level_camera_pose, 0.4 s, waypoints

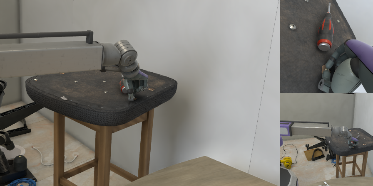R 18 587 1498, 16 99 -3, 22 0 98, 0, tips 17 37 103, 19 57 103, 6 34 83, -8 31 75, -17 31 66. Camera 783, 2 35 94, 100 -7 0
R505647624516599497522500598000t500500500i500500500m500500500r500500500l500500500

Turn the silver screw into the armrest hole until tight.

R504648624500600500587500549000t501502499i500497499m500500497r500499496
